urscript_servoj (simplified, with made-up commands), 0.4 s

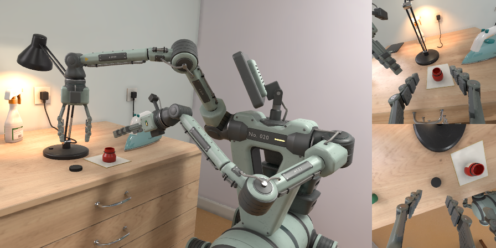R joints 136 -2 123 75 37 81 -110, 535 -487 922, 0 0 -100, -83 56 0, 64. L joints 73 -15 -64 94 -122 57 14, 377 -410 931, 5 -91 -42, -100 -6 0, 82. Torso joints 200. Camera 1156 415 1197, -79 -58 -19, -60 80 8
right: servoj([2.3786, -0.0370, 2.1408, 1.3147, 0.6522, 1.4149, -1.9278])
right: rq_move(114)
left: servoj([1.2709, -0.2618, -1.1209, 1.6378, -2.1235, 0.9881, 0.2462])
left: rq_move(76)
set_torso([0.200])

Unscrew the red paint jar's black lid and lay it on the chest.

halt
